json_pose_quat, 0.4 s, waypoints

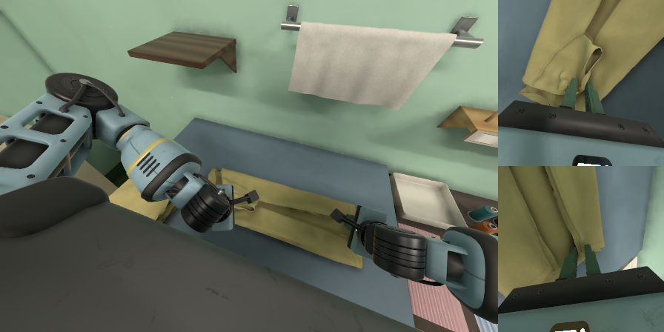R 451 -198 26, 57 1 -82, 82 1 57, 15. L 371 152 33, 45 0 -89, -83 -36 -42, 16. Base. Head 20 52. Camera 177 26 522, 58 21 -78, 35 -94 0
{"right": {"position": [0.451, -0.198, 0.026], "rotation": [0.210, 0.671, 0.678, 0.214], "gripper": 0.015}, "left": {"position": [0.371, 0.152, 0.033], "rotation": [0.131, -0.803, 0.548, -0.193], "gripper": 0.016}, "base": [0.000, 0.000, 0.000], "head": [0.353, 0.901]}

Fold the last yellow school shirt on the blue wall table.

{"right": {"position": [0.423, -0.197, 0.027], "rotation": [0.163, 0.683, 0.691, 0.170]}, "left": {"position": [0.346, 0.152, 0.031], "rotation": [0.085, -0.817, 0.556, -0.128]}, "head": [0.351, 0.898]}
